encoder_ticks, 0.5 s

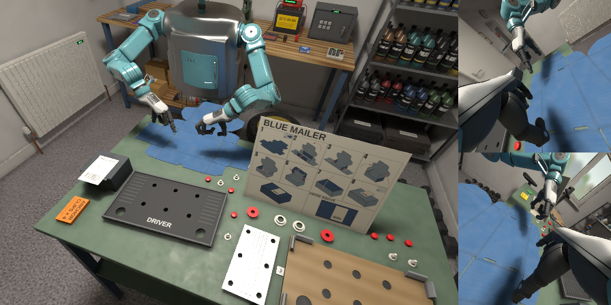R joints 78 19 -59 81 76 -68 -18, 578 0 914, 3 8 -100, 35 93 8, 72, tips 15 -12 123, 16 105 124, 6 44 74. L joints 60 30 -22 83 75 -91 -42, 578 201 912, 2 -8 -100, -34 94 -8, 30, tips 16 -16 107, 16 -78 107, 6 -44 74. Torso joints 233. Base. Camera 1263 419 1540, -70 -14 -70, -26 96 6
2931,2262,1378,2970,2913,1278,1840,72,15,-12,123,16,105,124,6,44,74,2730,2384,1796,2996,2897,1008,1567,30,16,-16,107,16,-78,107,6,-44,74,233,0,0,2048

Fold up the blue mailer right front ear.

2919,2258,1451,3044,2857,1216,1877,72,15,-12,123,16,106,124,6,44,74,2746,2411,1802,3072,2914,996,1615,30,16,-16,106,16,-78,107,6,-44,74,188,0,0,2048
